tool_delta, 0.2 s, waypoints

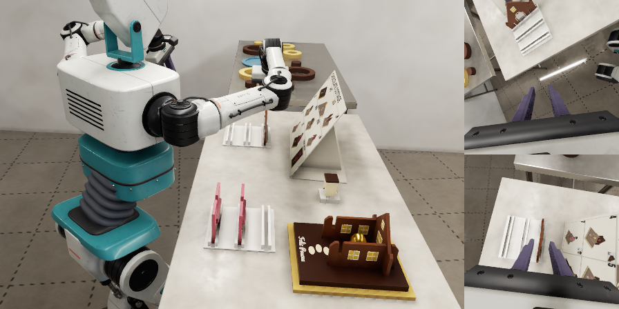R 151 577 1503, 3 92 39, 100 0 -7, 40. L -213 517 1519, 25 93 27, -32 35 -88, 36. Base. Camera 736, 1 47 88, 100 -2 0

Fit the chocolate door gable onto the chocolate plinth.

R501498523501501500500 L500500500 B500500500
